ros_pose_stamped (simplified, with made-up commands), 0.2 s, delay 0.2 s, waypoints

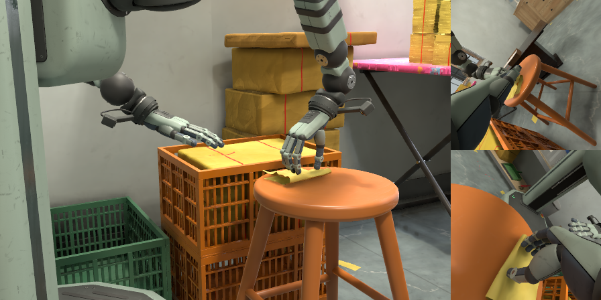R 425 -351 482, -1 1 -100, -80 59 2, 44, tips 13 11 105, 18 67 106, 3 67 105, -11 68 102. L 328 -109 500, 7 -23 -97, -10 97 -24, 25, tips 47 -87 62, 22 -121 81, 4 -129 86, -15 -122 81. Camera -587 -531 748, 92 33 -22, 33 -94 -2
right_pose: {position: {x: 0.4246, y: -0.3509, z: 0.4816}, orientation: {x: 0.450, y: -0.893, z: -0.008, w: 0.004}}
right_gripper: {position: 0.0438}
right_thumb: {thumb_x: 0.0126, thumb_y: 0.0108, thumb_z: 0.1048}
right_index: {index_x: 0.0176, index_y: 0.0671, index_z: 0.1058}
right_middle: {middle_x: 0.0034, middle_y: 0.0674, middle_z: 0.1054}
right_ring: {ring_x: -0.0109, ring_y: 0.0679, ring_z: 0.1021}
left_pose: {position: {x: 0.3277, y: -0.1092, z: 0.5000}, orientation: {x: -0.055, y: 0.991, z: -0.118, w: 0.026}}
left_gripper: {position: 0.0246}
left_thumb: {thumb_x: 0.0468, thumb_y: -0.0875, thumb_z: 0.0623}
left_index: {index_x: 0.0223, index_y: -0.1207, index_z: 0.0810}
left_middle: {middle_x: 0.0038, middle_y: -0.1286, middle_z: 0.0856}
left_ring: {ring_x: -0.0146, ring_y: -0.1217, ring_z: 0.0812}

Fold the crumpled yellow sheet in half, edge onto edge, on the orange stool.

right_pose: {position: {x: 0.4194, y: -0.3602, z: 0.4699}, orientation: {x: 0.448, y: -0.894, z: -0.008, w: 0.004}}
right_gripper: {position: 0.0440}
right_thumb: {thumb_x: 0.0127, thumb_y: 0.0106, thumb_z: 0.1048}
right_index: {index_x: 0.0176, index_y: 0.0669, index_z: 0.1058}
right_ring: {ring_x: -0.0109, ring_y: 0.0681, ring_z: 0.1021}
left_pose: {position: {x: 0.3277, y: -0.1090, z: 0.5000}, orientation: {x: -0.059, y: 0.991, z: -0.120, w: 0.024}}
left_gripper: {position: 0.0254}
left_thumb: {thumb_x: 0.0471, thumb_y: -0.0870, thumb_z: 0.0623}
left_index: {index_x: 0.0224, index_y: -0.1206, index_z: 0.0808}
left_middle: {middle_x: 0.0038, middle_y: -0.1291, middle_z: 0.0853}
left_ring: {ring_x: -0.0146, ring_y: -0.1224, ring_z: 0.0812}
